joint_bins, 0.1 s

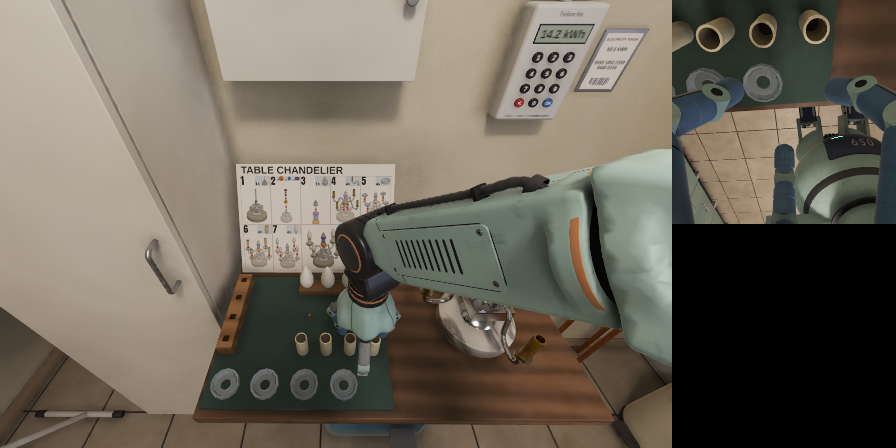R joints -28 0 122 -6 50 156, 306 163 140, 0 0 -100, -57 -82 0, 67, tips 0 -41 146, 36 21 146, -36 21 147. Torso joints 220. Base. Head 0 41. Camera 59 210 636, 75 0 -66, 0 -100 0

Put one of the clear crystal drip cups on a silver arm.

123 135 134 126 116 132 120 128 128 128 128 128 128 128 128 128 128 128 128 128 128 128
